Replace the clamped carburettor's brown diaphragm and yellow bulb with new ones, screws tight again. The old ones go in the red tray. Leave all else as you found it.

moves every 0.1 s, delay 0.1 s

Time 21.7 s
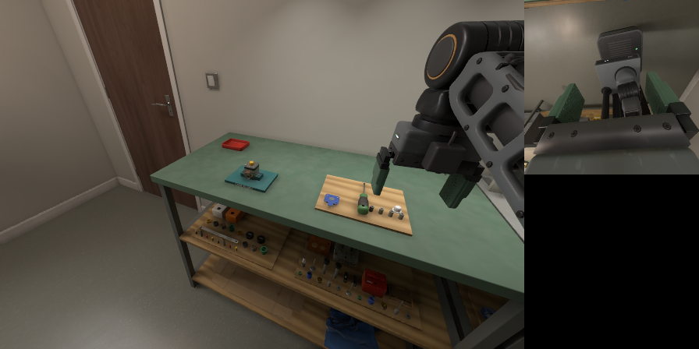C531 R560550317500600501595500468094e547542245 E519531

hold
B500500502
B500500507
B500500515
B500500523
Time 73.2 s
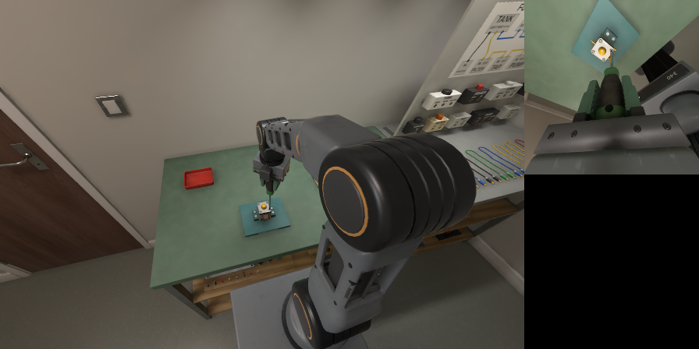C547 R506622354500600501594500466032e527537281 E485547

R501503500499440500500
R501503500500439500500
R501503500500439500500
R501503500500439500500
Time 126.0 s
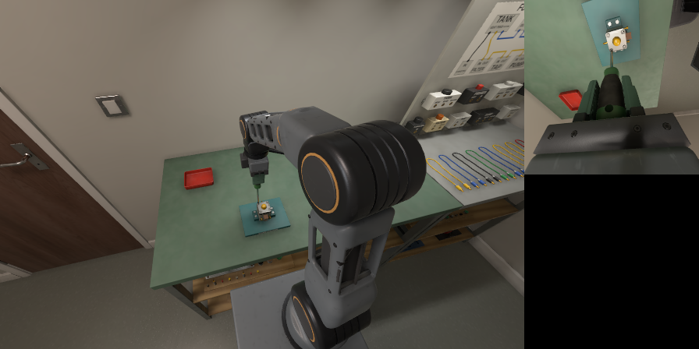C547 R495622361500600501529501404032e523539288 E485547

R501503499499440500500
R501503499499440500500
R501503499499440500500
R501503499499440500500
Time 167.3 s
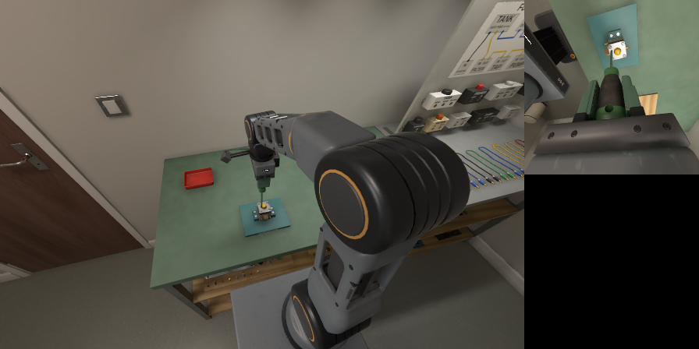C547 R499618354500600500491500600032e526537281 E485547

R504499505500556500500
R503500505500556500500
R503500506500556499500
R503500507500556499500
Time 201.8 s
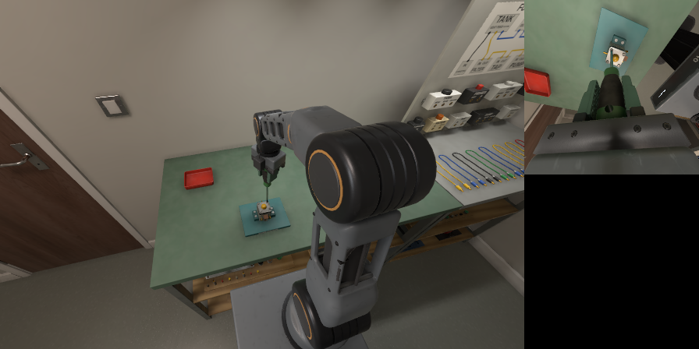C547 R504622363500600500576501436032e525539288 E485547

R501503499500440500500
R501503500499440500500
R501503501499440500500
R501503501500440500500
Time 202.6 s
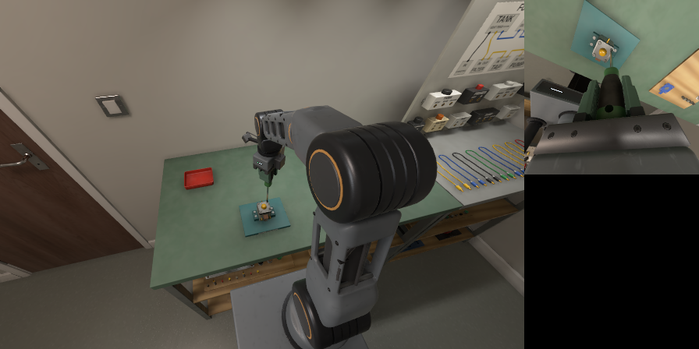C547 R504622363500600500549500587032e525539288 E485547

R500503501500440500500
R500503501500440500500
R500503501500440500500
R499503500500440500500
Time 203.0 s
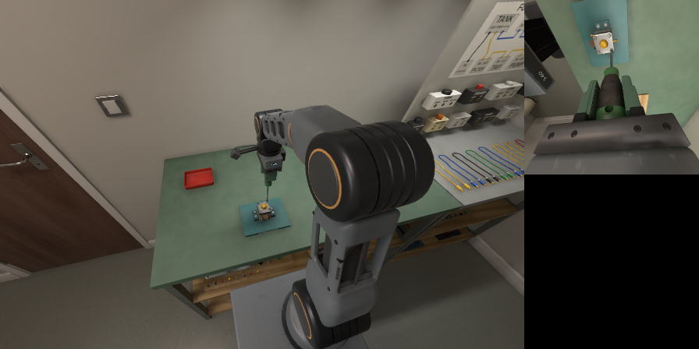C547 R504622363500600500464500593032e525539289 E485547

R499503500500440500500
R499503500500440500500
R499503500499444501500
R500503500499464501500
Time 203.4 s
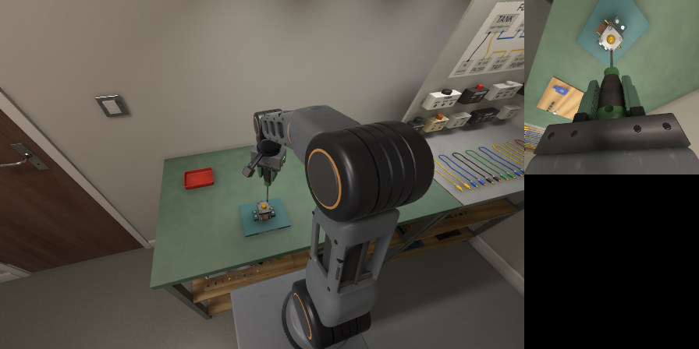C547 R504622364500600501405500532032e525539289 E485547

R500503500
R500503500500497500500
hold
R500501500
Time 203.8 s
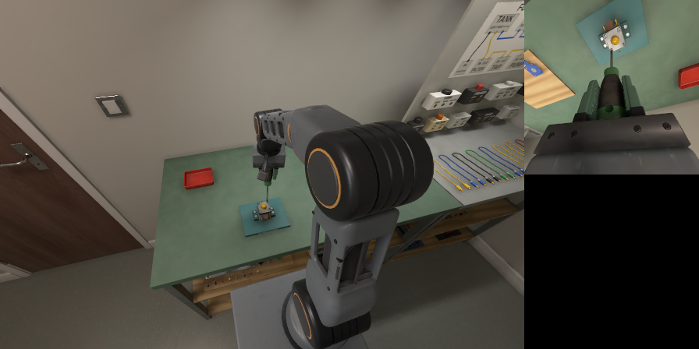C547 R504622364500600500400500501032e525539289 E485547

R500493500
R501484500500502500500
R506482503503515501500
R512488506506530502500
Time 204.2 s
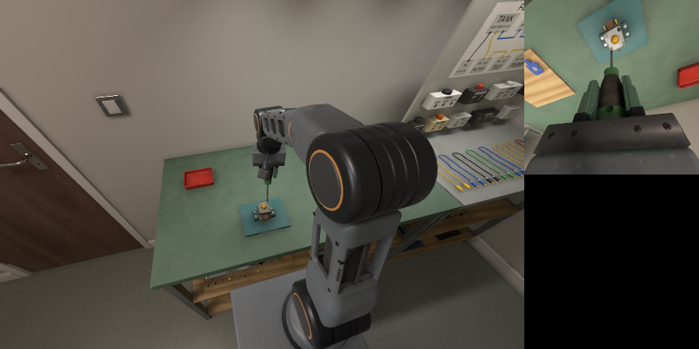C547 R504619364500600500400500502032e525539287 E485547

R517499508507540504500
R520507509508545506500
R521511509508547508500
R520511509508547510500
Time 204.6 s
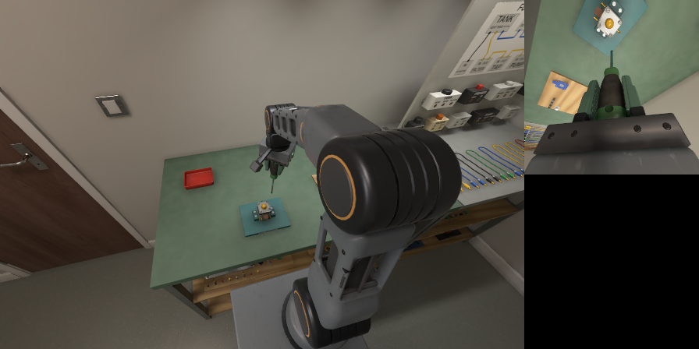C547 R511617367497599511416491553032e527538284 E485547

R520511509508547511500
R520511509507547513500
R520511509506546515500
R520510509506545516500
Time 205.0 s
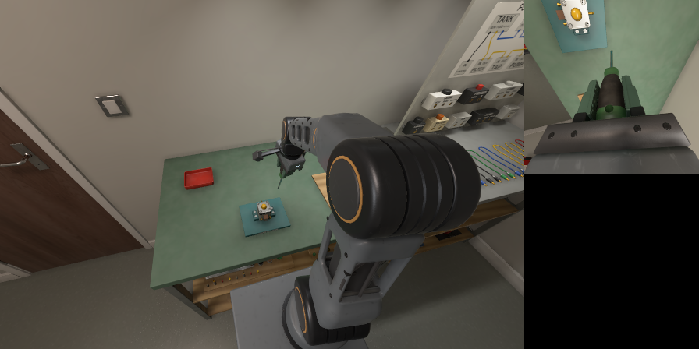C547 R520622371493596526473473592032e529537282 E485547

R520510509505545518500
R520510509505544520500
R520511509504543521500
R520511509504543522500
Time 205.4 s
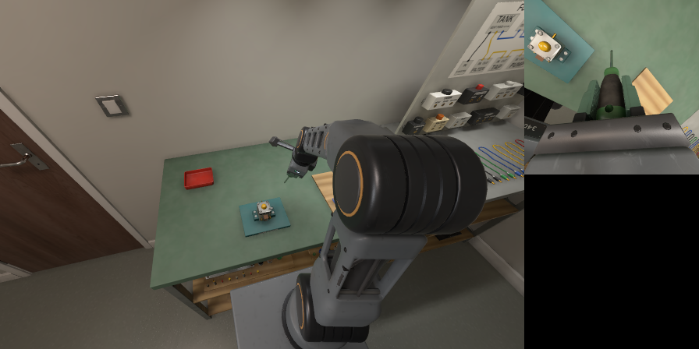C547 R528627374490591540544468584032e531538283 E485547

R520513509503541524500
R519516508503538524500
R514524506503528519500
R508530504502518512500
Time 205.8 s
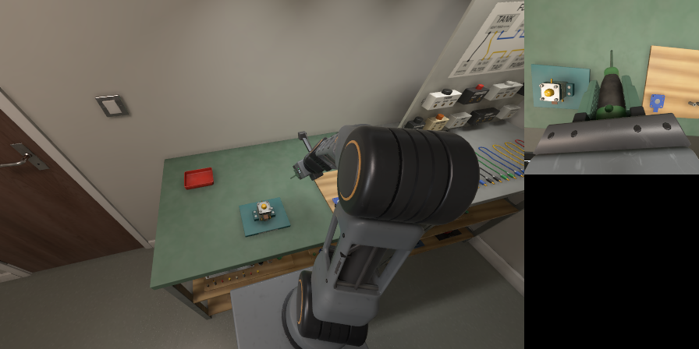C547 R537633378487584552591490539032e533538287 E485547

R504529501500509505500
R502523500
R500516500
R500511499
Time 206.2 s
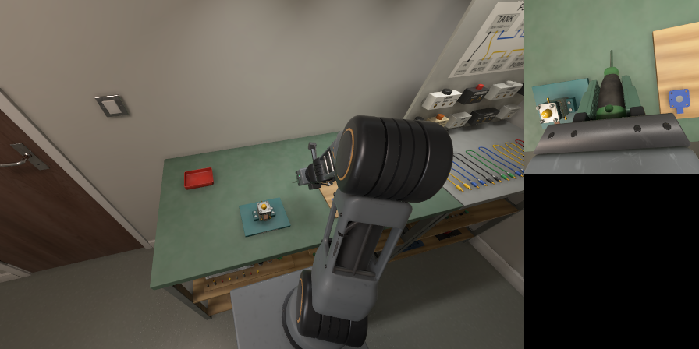C547 R540645379487582555597500523032e535541296 E485547

R501509494497500500500
R502510488494500499500
R503516482489500497500
R504521480486500496500
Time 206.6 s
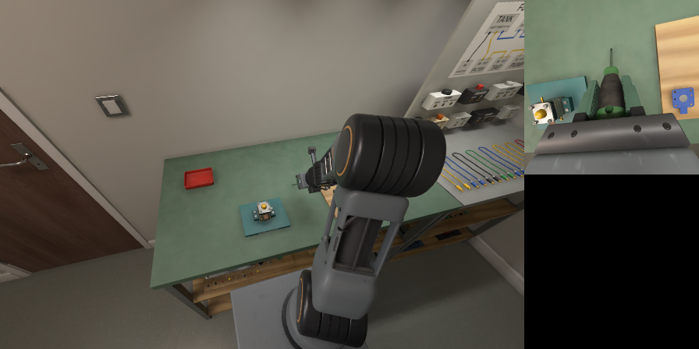C547 R540648377487584553597500523032e536542298 E485547

R505523481486500496500
R505526480485500497500
R504529481484500496500
R504530483483499496500
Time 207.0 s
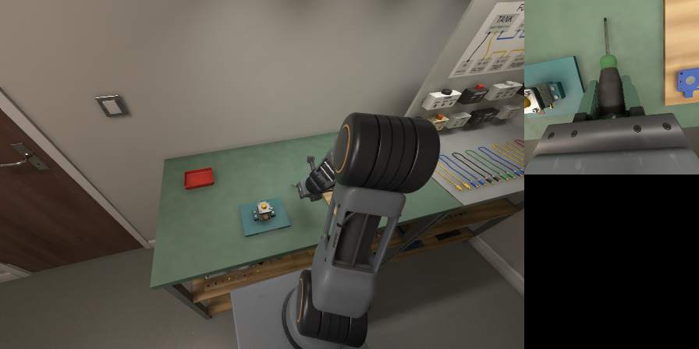C547 R542656369491592538597500523032e536543301 E485547

R504530485483500496500
R504527487484500496500
R503525490486500496500
R502523492487500496500
